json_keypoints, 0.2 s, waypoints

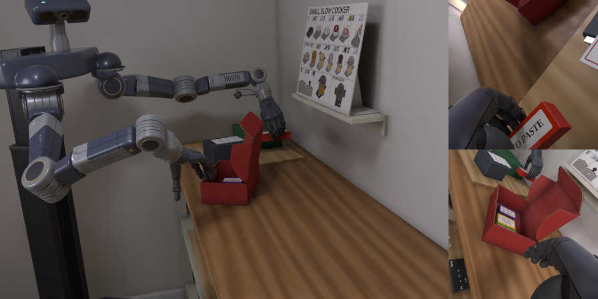R 537 -266 986, 6 17 -98, 34 93 18, 96, tips 15 -12 123, 21 105 124, 4 106 125, -13 107 122, -28 104 102. L 659 418 953, 13 22 -97, -39 91 16, 35, tips 16 -21 124, 21 -72 125, 4 -71 125, -12 -70 122, -27 -69 109. Base. Camera 933 -1383 1421, -25 93 -28, 97 24 -6
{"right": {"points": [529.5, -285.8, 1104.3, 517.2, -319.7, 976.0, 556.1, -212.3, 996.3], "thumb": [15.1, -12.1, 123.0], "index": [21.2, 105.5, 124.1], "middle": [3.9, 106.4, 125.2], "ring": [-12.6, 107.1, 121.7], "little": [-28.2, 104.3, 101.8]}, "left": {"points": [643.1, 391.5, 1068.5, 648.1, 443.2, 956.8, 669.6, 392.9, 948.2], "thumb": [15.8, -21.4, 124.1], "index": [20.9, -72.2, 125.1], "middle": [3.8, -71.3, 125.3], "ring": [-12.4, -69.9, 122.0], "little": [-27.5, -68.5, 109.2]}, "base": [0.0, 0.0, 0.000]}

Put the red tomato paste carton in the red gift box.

{"right": {"points": [529.4, -286.5, 1104.0, 517.2, -319.9, 975.7, 555.9, -213.1, 996.1], "thumb": [15.1, -11.3, 123.4], "index": [21.1, 105.5, 124.1], "middle": [4.0, 106.7, 124.8], "ring": [-12.6, 107.3, 121.6], "little": [-28.0, 103.0, 102.4]}, "left": {"points": [620.7, 350.5, 1106.4, 621.3, 393.0, 992.3, 644.8, 359.1, 987.4], "thumb": [15.6, -32.2, 121.8], "index": [20.8, -68.4, 124.3], "middle": [4.0, -67.0, 124.3], "ring": [-12.8, -68.2, 121.7], "little": [-27.5, -69.0, 109.1]}, "base": [-0.1, 0.0, 0.000]}
